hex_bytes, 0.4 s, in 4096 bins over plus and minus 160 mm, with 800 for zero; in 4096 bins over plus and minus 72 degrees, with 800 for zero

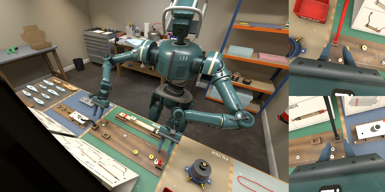R -305 642 603, -29 82 -50, -86 0 50, 38. L 108 636 357, -30 82 -49, -86 -1 52, 38. Base. Camera 740, 1 62 79, 100 -1 0

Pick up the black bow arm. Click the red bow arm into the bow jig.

8028129287F980180BA827F27E893E800800800A87800800800
